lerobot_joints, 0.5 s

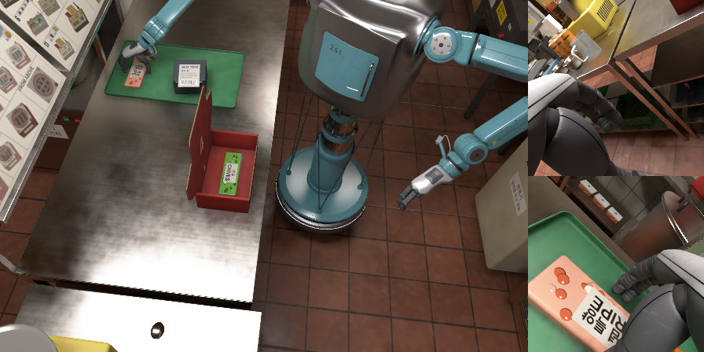R joints 67 74 -105 56 64 -28 71, 403 -722 871, 0 0 -100, 52 -85 0, 78, tips 15 0 124, 22 93 126, 4 94 126. L joints 38 105 -68 128 49 -13 35, 355 392 992, 13 -5 -99, -93 34 -14, 60, tips 15 -9 125, 21 -84 125, 4 -85 125. Torso joints 384. Base. Camera 1171 391 2115, -46 -29 -84, -59 80 4
{"right_j1.pos": 67.3, "right_j2.pos": 74.2, "right_j3.pos": -105.2, "right_j4.pos": 55.8, "right_j5.pos": 63.5, "right_j6.pos": -28.4, "right_j7.pos": 71.2, "right_grip.pos": 82, "right_thumb_x.pos": 14.9, "right_thumb_y.pos": 0.1, "right_thumb_z.pos": 124.3, "right_index_x.pos": 21.6, "right_index_y.pos": 93.3, "right_index_z.pos": 125.5, "right_middle_x.pos": 4.2, "right_middle_y.pos": 93.6, "right_middle_z.pos": 125.7, "left_j1.pos": 37.6, "left_j2.pos": 104.7, "left_j3.pos": -68.4, "left_j4.pos": 127.7, "left_j5.pos": 49.1, "left_j6.pos": -12.7, "left_j7.pos": 35.1, "left_grip.pos": 63, "left_thumb_x.pos": 14.9, "left_thumb_y.pos": -9.1, "left_thumb_z.pos": 124.6, "left_index_x.pos": 20.7, "left_index_y.pos": -84.0, "left_index_z.pos": 125.3, "left_middle_x.pos": 4.3, "left_middle_y.pos": -84.5, "left_middle_z.pos": 125.4, "t1.pos": 383.9, "forward.pos": 0.0, "left.pos": 0.0, "turn_left.pos": 0.0}

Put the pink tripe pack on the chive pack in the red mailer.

{"right_j1.pos": 67.3, "right_j2.pos": 74.1, "right_j3.pos": -105.2, "right_j4.pos": 55.8, "right_j5.pos": 63.6, "right_j6.pos": -28.4, "right_j7.pos": 71.1, "right_grip.pos": 68, "right_thumb_x.pos": 15.0, "right_thumb_y.pos": 8.2, "right_thumb_z.pos": 124.3, "right_index_x.pos": 21.5, "right_index_y.pos": 86.5, "right_index_z.pos": 125.5, "right_middle_x.pos": 4.2, "right_middle_y.pos": 85.2, "right_middle_z.pos": 125.7, "left_j1.pos": 37.6, "left_j2.pos": 104.7, "left_j3.pos": -68.4, "left_j4.pos": 127.7, "left_j5.pos": 49.1, "left_j6.pos": -12.7, "left_j7.pos": 35.1, "left_grip.pos": 63, "left_thumb_x.pos": 15.0, "left_thumb_y.pos": -8.8, "left_thumb_z.pos": 124.6, "left_index_x.pos": 20.7, "left_index_y.pos": -84.2, "left_index_z.pos": 125.3, "left_middle_x.pos": 4.3, "left_middle_y.pos": -84.7, "left_middle_z.pos": 125.4, "t1.pos": 383.9, "forward.pos": 0.1, "left.pos": 0.1, "turn_left.pos": 0.0}
